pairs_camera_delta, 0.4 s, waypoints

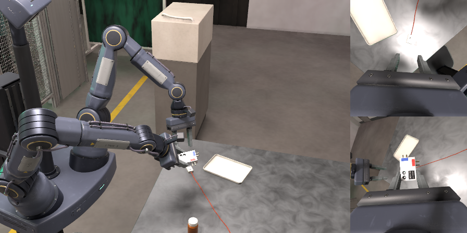R 26 147 1300, 56 35 75, 22 82 -54, 39. L 35 116 1514, 12 97 21, -89 20 -42, 49. Camera 951, 0 -86 -50

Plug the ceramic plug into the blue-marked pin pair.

R: position x=+30 y=-54 z=-23 rotation rx=+17.9 ry=+4.5 rz=-0.3 grip=-39 | L: position x=+8 y=+40 z=+16 rotation rx=-4.1 ry=+10.7 rz=+1.5
